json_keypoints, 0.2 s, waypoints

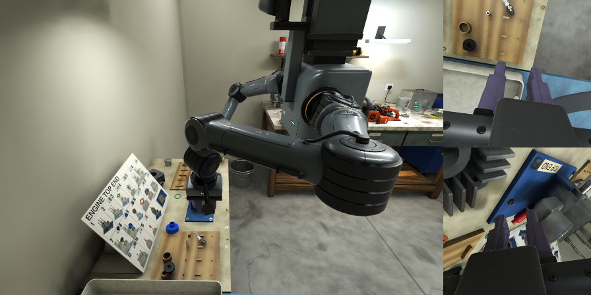R 457 -160 52, 17 79 -59, -67 53 52, 24. L 399 325 303, 0 -26 -97, -100 1 0, 30. Base. Camera 354 830 772, 0 -89 -46, -100 0 0
{"right": {"points": [436.5, -254.8, 123.3, 471.6, -172.0, 40.8, 441.8, -148.4, 63.7]}, "left": {"points": [399.7, 356.0, 419.1, 374.7, 325.3, 303.2, 424.2, 325.0, 303.2]}, "base": [0.0, 0.0, 0.000]}

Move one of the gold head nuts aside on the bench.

{"right": {"points": [434.1, -240.2, 121.7, 478.3, -159.5, 41.6, 439.1, -140.9, 51.0]}, "left": {"points": [399.6, 356.2, 419.0, 374.6, 325.5, 303.1, 424.1, 325.2, 303.1]}, "base": [0.0, 0.1, 0.000]}
